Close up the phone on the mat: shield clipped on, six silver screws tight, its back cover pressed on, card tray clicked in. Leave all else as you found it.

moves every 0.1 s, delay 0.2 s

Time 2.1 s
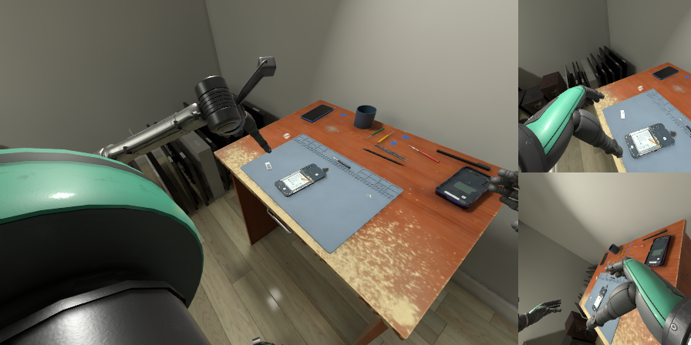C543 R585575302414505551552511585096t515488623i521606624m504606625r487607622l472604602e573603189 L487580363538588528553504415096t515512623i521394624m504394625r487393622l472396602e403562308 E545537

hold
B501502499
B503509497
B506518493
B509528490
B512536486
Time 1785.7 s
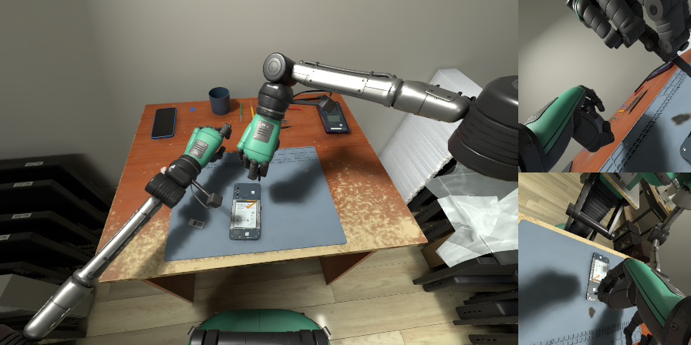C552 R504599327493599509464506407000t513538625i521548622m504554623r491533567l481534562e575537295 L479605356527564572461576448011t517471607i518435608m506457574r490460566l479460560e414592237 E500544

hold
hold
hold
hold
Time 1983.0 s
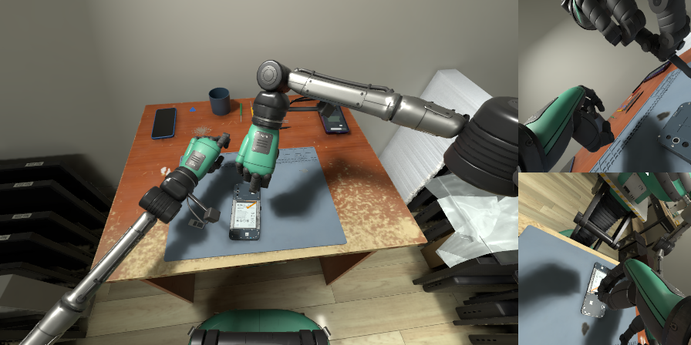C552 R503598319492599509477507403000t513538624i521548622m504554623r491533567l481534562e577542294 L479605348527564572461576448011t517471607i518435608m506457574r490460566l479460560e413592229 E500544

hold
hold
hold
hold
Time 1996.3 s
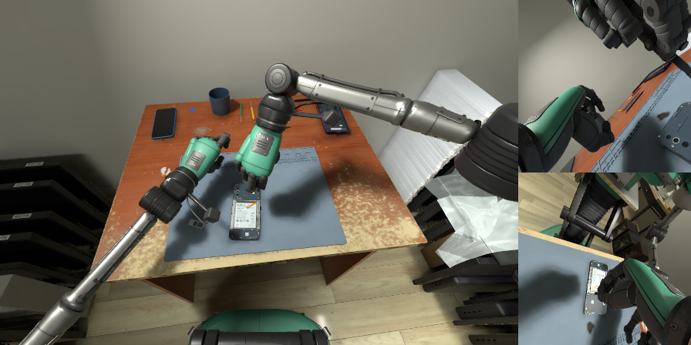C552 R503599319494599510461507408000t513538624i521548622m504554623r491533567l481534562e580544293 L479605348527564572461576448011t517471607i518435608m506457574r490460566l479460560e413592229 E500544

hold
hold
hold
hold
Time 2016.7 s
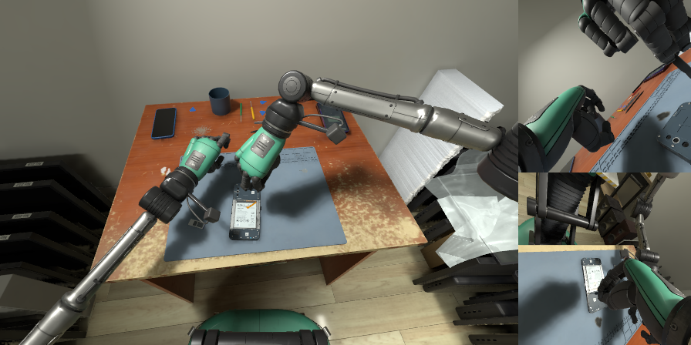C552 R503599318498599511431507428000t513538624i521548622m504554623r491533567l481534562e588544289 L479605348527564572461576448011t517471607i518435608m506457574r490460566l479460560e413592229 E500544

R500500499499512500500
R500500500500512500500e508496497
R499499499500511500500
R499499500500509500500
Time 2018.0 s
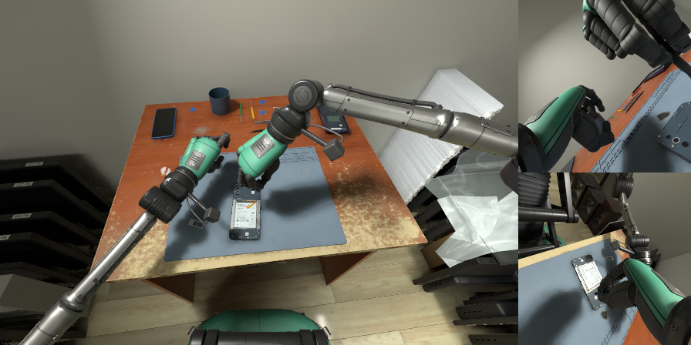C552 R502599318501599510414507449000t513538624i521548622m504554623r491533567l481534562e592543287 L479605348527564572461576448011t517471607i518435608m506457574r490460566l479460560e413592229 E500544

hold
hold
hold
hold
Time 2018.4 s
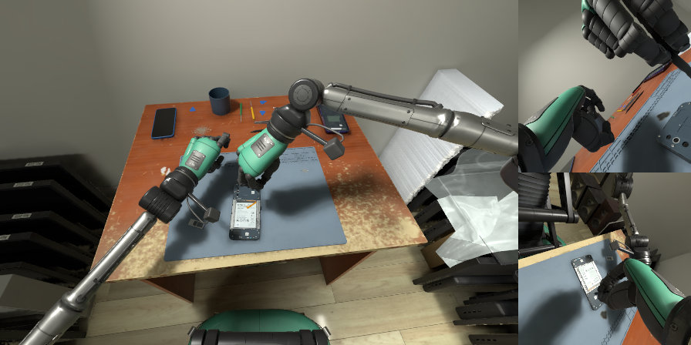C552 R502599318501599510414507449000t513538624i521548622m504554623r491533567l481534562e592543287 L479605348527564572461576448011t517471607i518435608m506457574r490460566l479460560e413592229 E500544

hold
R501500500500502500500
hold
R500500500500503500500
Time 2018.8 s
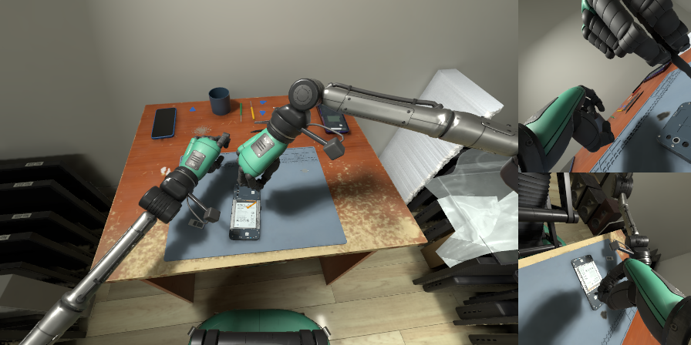C552 R502599318502599510414507450000t513538624i521548622m504554623r491533567l481534562e593543287 L479605348527564572461576448011t517471607i518435608m506457574r490460566l479460560e413592229 E500544

hold
R500500499500503500500
hold
hold
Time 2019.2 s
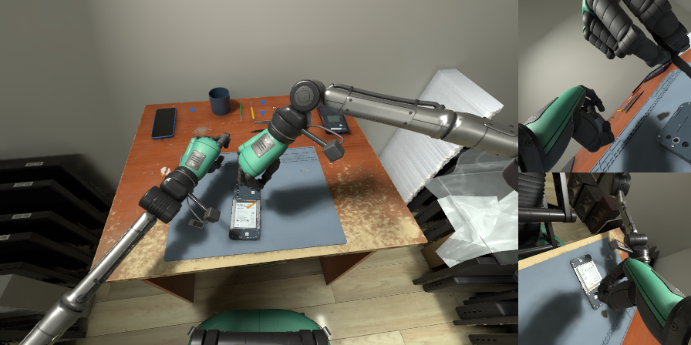C552 R502599318502599510412506453000t513538624i521548622m504554623r491533567l481534562e593543287 L479605348527564572461576448011t517471607i518435608m506457574r490460566l479460560e413592229 E500544

hold
hold
hold
hold
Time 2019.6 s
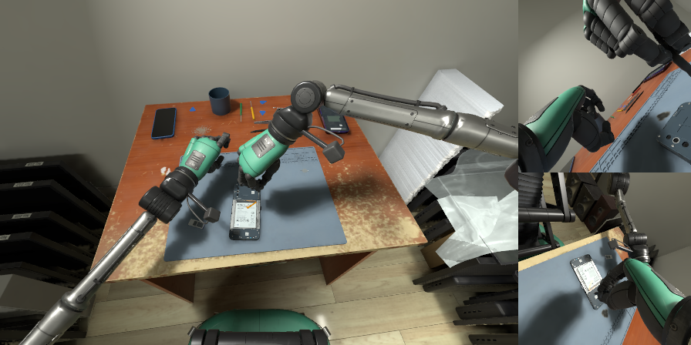C552 R502599318502599510412506454000t513538624i521548622m504554623r491533567l481534562e593543287 L479605348527564572461576448011t517471607i518435608m506457574r490460566l479460560e413592229 E500544

hold
hold
hold
hold
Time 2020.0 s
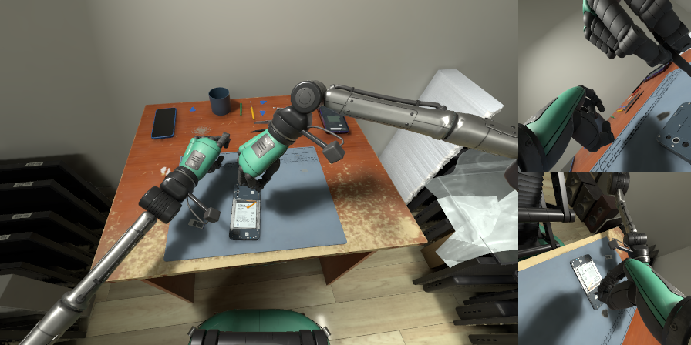C552 R502599318502599510412506454000t513538624i521548622m504554623r491533567l481534562e593543287 L479605348527564572461576448011t517471607i518435608m506457574r490460566l479460560e413592229 E500544

hold
R500500500500501500500
R500500500500503500500
R500500500500504500500
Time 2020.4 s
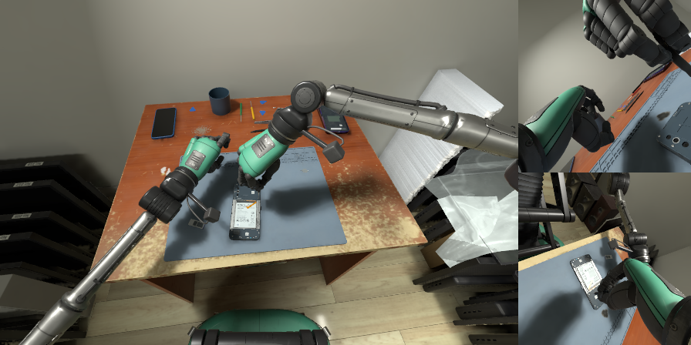C552 R502599318502599510411506454000t513538624i521548622m504554623r491533567l481534562e593543286 L479605348527564572461576448011t517471607i518435608m506457574r490460566l479460560e413592229 E500544

R500500500500503500500
R500500500500502500500
hold
hold
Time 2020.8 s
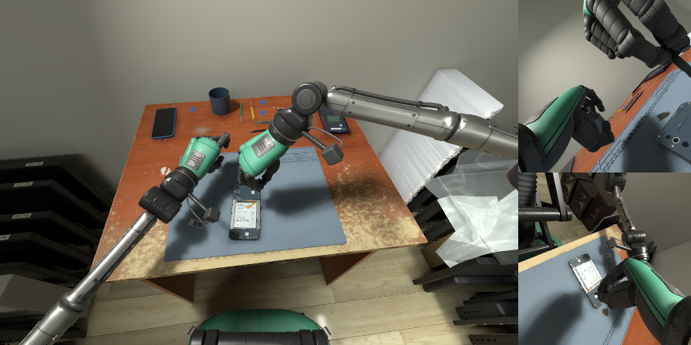C552 R502599318502599510410506458000t513538624i521548622m504554623r491533567l481534562e594543286 L479605348527564572461576448011t517471607i518435608m506457574r490460566l479460560e413592229 E500544

hold
hold
hold
hold
hold
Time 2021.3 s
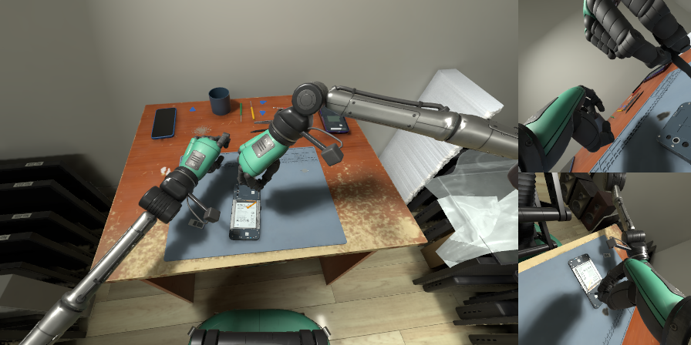C552 R502599318502599510409506458000t513538624i521548622m504554623r491533567l481534562e594543286 L479605348527564572461576448011t517471607i518435608m506457574r490460566l479460560e413592229 E500544

hold
hold
hold
hold
hold
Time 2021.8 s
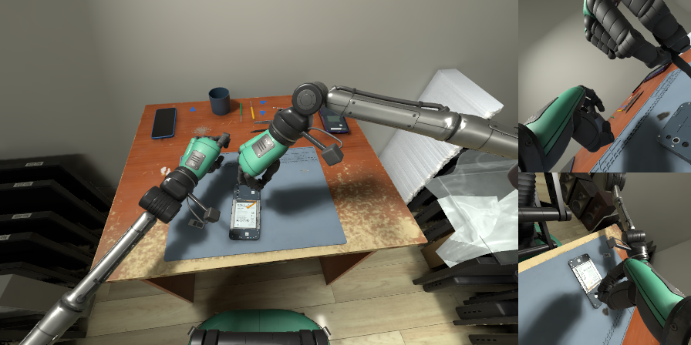C552 R502599318502599510409506458000t513538624i521548622m504554623r491533567l481534562e594543286 L479605348527564572461576448011t517471607i518435608m506457574r490460566l479460560e413592229 E500544

hold
hold
hold
hold
hold
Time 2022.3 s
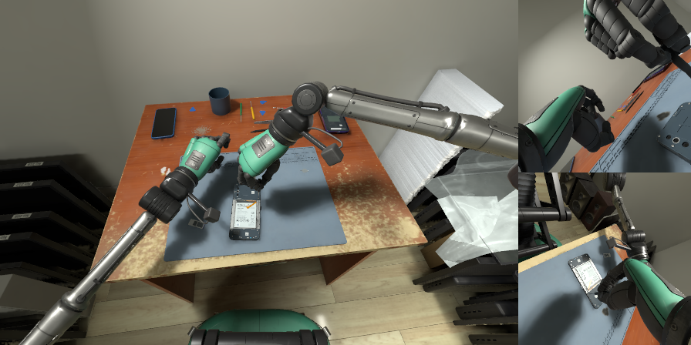C552 R502599318502599510409506458000t513538624i521548622m504554623r491533567l481534562e594543286 L479605348527564572461576448011t517471607i518435608m506457574r490460566l479460560e413592229 E500544

hold
hold
hold
hold
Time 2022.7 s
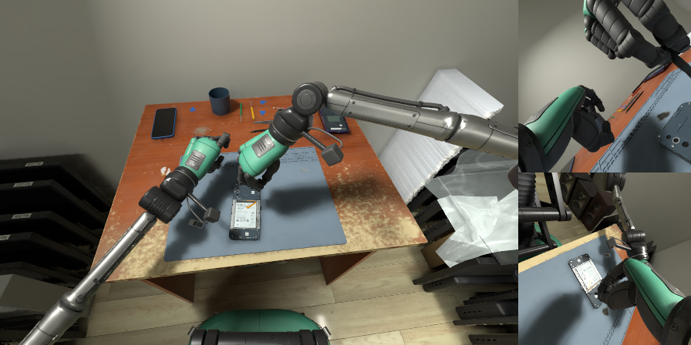C552 R502599318502599510409506458000t513538624i521548622m504554623r491533567l481534562e594543286 L479605348527564572461576448011t517471607i518435608m506457574r490460566l479460560e413592229 E500544

hold
hold
hold
hold
hold
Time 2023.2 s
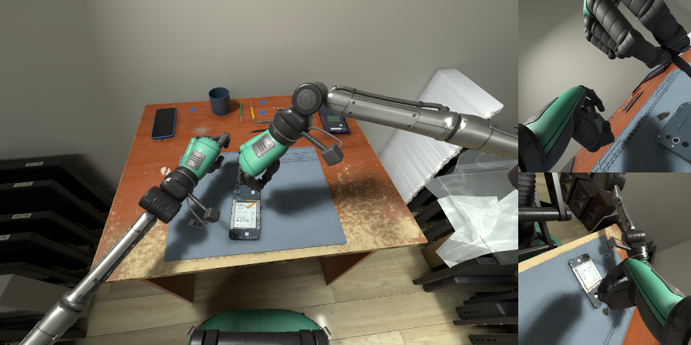C552 R502599318502599510409506458000t513538624i521548622m504554623r491533567l481534562e594543286 L479605348527564572461576448011t517471607i518435608m506457574r490460566l479460560e413592229 E500544

hold
hold
hold
hold
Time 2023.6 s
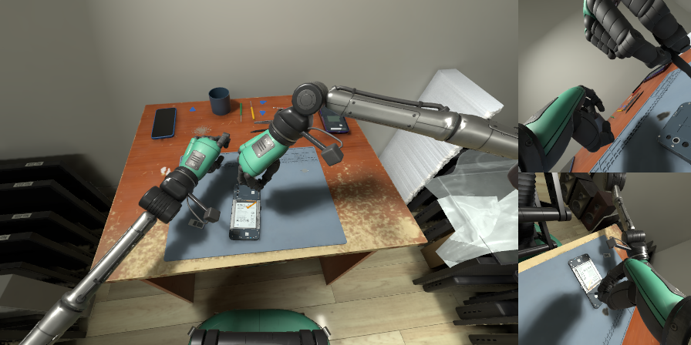C552 R502599318502599510409506458000t513538624i521548622m504554623r491533567l481534562e594543286 L479605348527564572461576448011t517471607i518435608m506457574r490460566l479460560e413592229 E500544

hold
hold
hold
hold
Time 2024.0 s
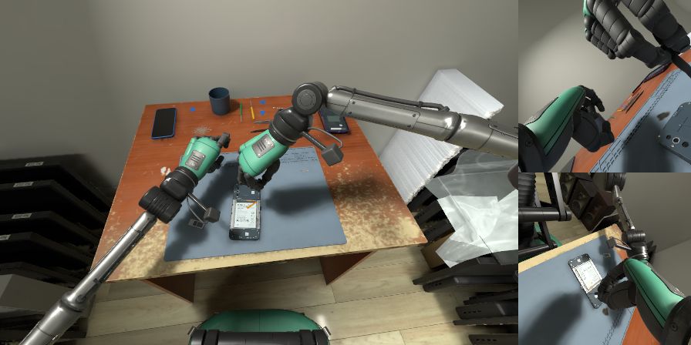C552 R502599318502599510409506458000t513538624i521548622m504554623r491533567l481534562e594543286 L479605348527564572461576448011t517471607i518435608m506457574r490460566l479460560e413592229 E500544

hold
hold
hold
hold
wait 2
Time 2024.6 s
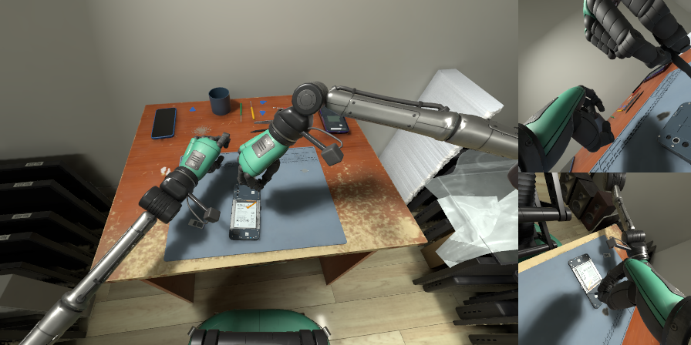C552 R502599318502599510409506458000t513538624i521548622m504554623r491533567l481534562e594543286 L479605348527564572461576448011t517471607i518435608m506457574r490460566l479460560e413592229 E500544

hold
hold
hold
hold
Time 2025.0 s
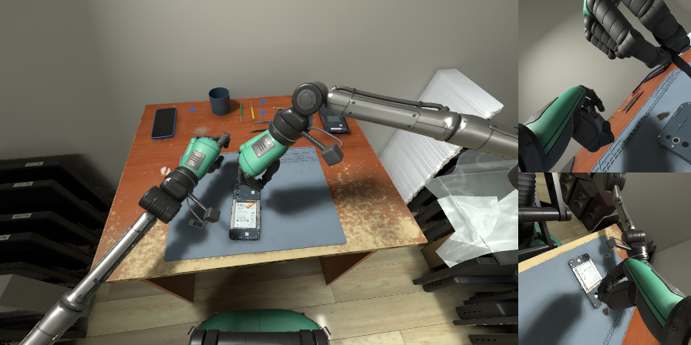C552 R502599318502599510409506458000t513538624i521548622m504554623r491533567l481534562e594543286 L479605348527564572461576448011t517471607i518435608m506457574r490460566l479460560e413592229 E500544

hold
hold
hold
hold
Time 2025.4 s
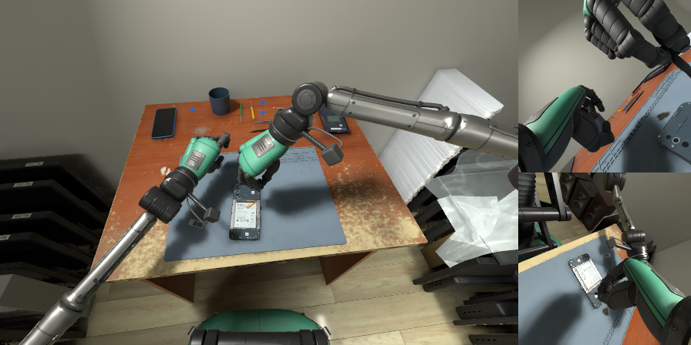C552 R502599318502599510409506458000t513538624i521548622m504554623r491533567l481534562e594543286 L479605348527564572461576448011t517471607i518435608m506457574r490460566l479460560e413592229 E500544

hold
R500500500500502500500
R499500500500505500500
R499500499500508499500
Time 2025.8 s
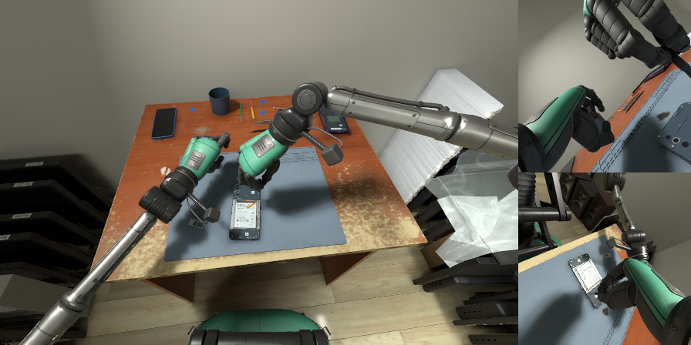C552 R502599318502599510409506459000t513538624i521548622m504554623r491533567l481534562e594543286 L479605348527564572461576448011t517471607i518435608m506457574r490460566l479460560e413592229 E500544

R499500499500511499500
R500500500500512500500
R500500500500512500500
R499500500500512500500
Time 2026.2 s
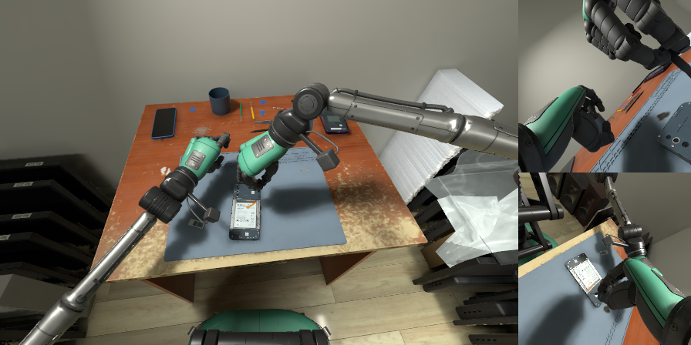C552 R502599318505599510404507472000t513538624i521548622m504554623r491533567l481534562e596542285 L479605348527564572461576448011t517471607i518435608m506457574r490460566l479460560e413592229 E500544

R499500500500512500500
R499500500500512500500e505495498
R499500499500511500500
R499500499500509500500
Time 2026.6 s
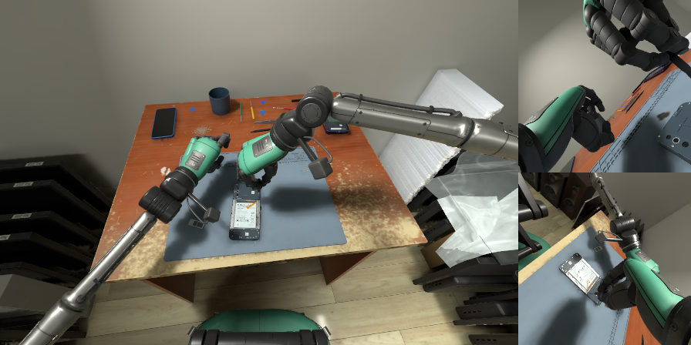C552 R502599318506599509401507490000t513538624i521548622m504554623r491533567l481534562e598541284 L479605348527564572461576448011t517471607i518435608m506457574r490460566l479460560e413592229 E500544

R500500500500507500500
R500500501500504500500
R500500500
hold
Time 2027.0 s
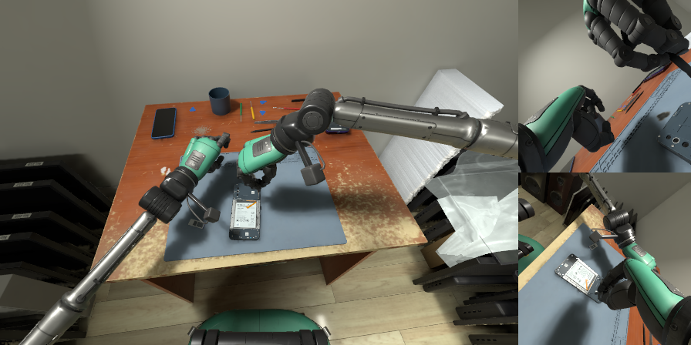C552 R502599318507599508400507498000t513538624i521548622m504554623r491533567l481534562e598541284 L479605348527564572461576448011t517471607i518435608m506457574r490460566l479460560e413592229 E500544

hold
R500500500500501500500
R500500500500502500500
R499499499500503500500
hold
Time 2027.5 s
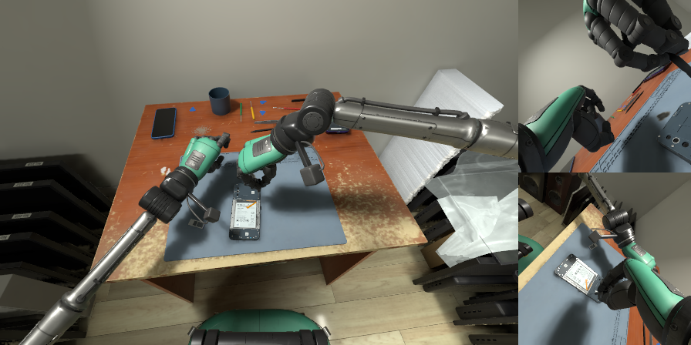C552 R502599318507599508400507499000t513538624i521548622m504554623r491533567l481534562e598541284 L479605348527564572461576448011t517471607i518435608m506457574r490460566l479460560e413592229 E500544

R499499500500502500500
R500500500500502500500
R500500500500502500500
hold
